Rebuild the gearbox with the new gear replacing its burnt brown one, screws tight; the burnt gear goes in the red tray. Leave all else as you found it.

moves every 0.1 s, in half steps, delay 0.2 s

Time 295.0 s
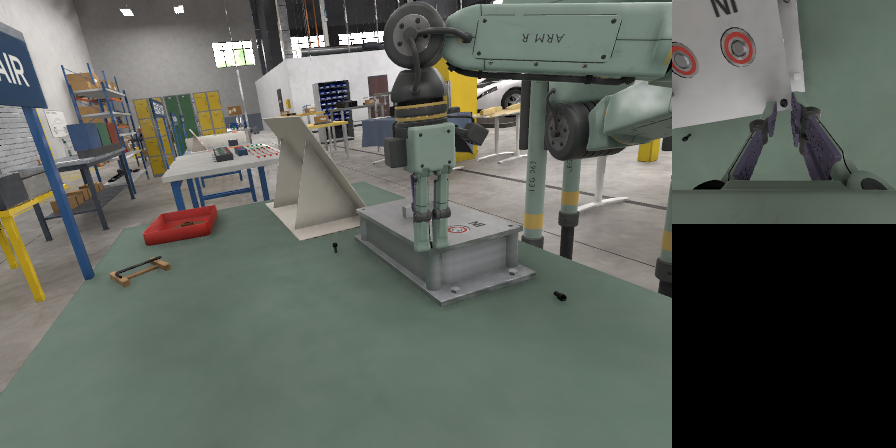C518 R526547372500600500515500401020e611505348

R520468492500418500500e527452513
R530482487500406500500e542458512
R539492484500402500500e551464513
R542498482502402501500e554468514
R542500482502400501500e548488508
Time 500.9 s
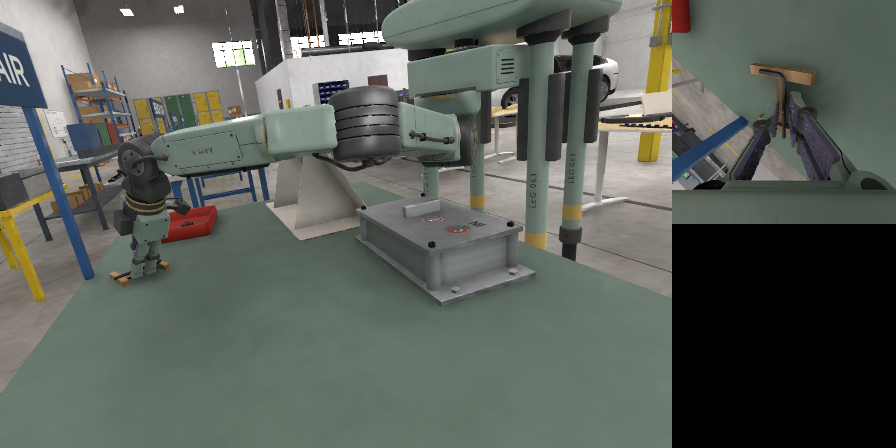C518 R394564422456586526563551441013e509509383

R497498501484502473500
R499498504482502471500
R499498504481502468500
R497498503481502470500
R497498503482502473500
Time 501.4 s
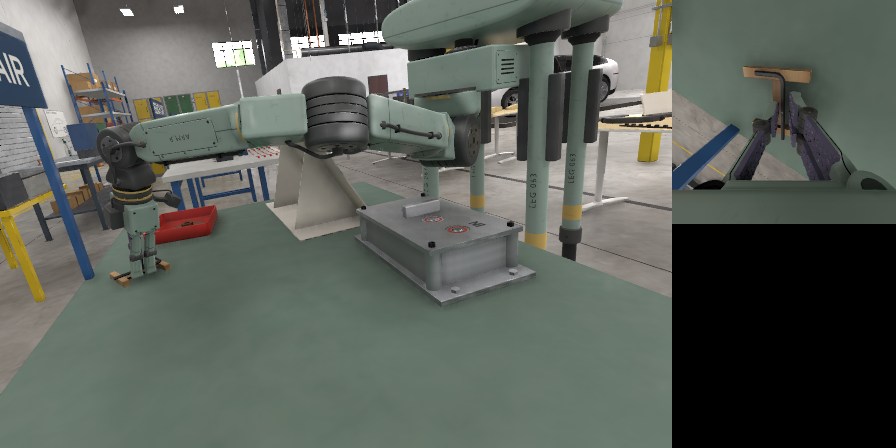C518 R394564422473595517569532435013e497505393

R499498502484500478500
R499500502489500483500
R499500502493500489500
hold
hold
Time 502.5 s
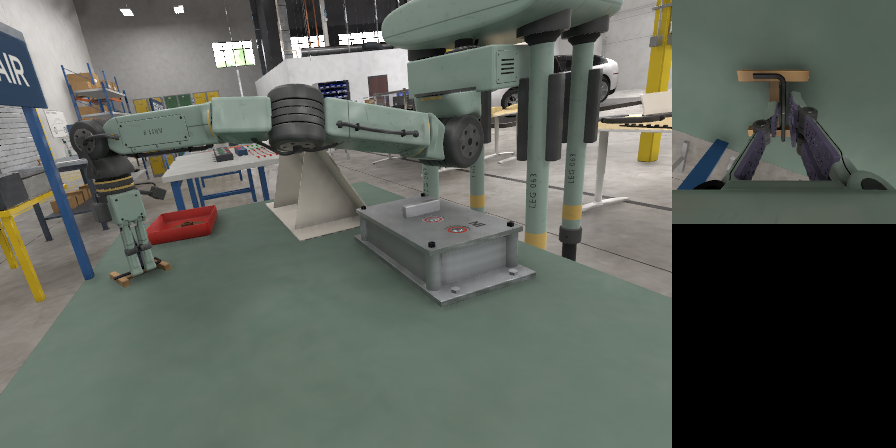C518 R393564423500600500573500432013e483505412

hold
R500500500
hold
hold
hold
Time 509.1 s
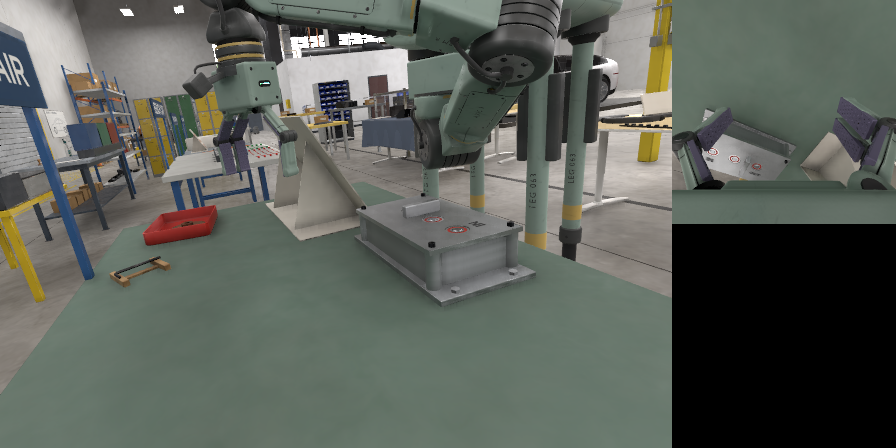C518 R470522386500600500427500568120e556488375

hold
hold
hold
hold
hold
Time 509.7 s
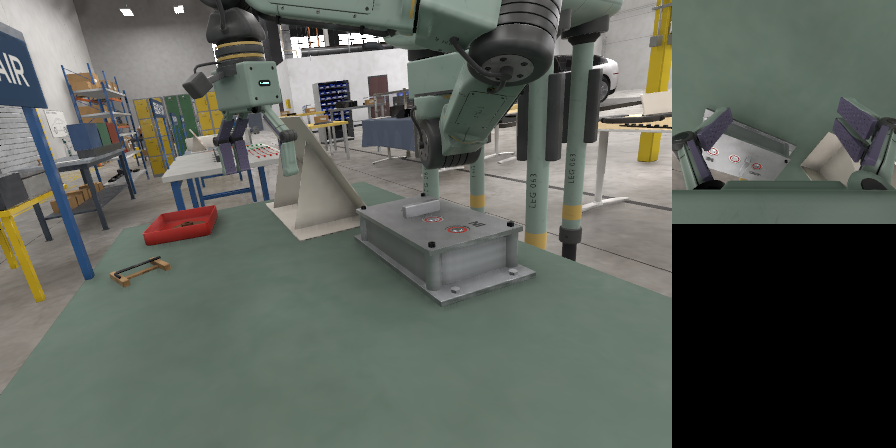C518 R470522387500600500427500568120e555488375

done
